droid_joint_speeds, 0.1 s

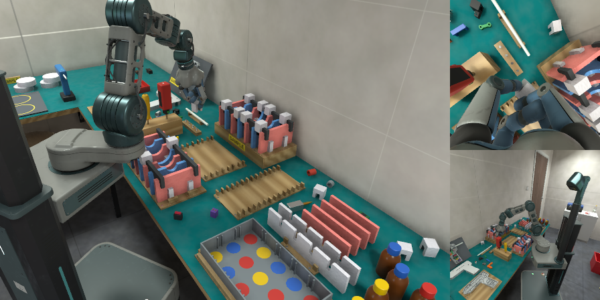R joints 67 -74 15 107 8 45 109, 544 -145 158, 22 -8 -97, -34 -94 0, 27, tips 0 -21 158, -14 0 131, 0 24 158, 23 0 97. Torso joints 531. Base. Camera -512 -785 699, 77 37 -53, 44 -90 1

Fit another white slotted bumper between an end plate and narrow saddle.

[0.18, -0.49, -0.76, 0.71, 0.19, 0.05, 0.42, 0.84, 0.000, 0.000, 0.000, 0.000, 0.000, 0.000, 0.000, 0.000, 0.000, 0.000, 0.000, 0.000, 0.000, 0.000, 0.000, 0.00]
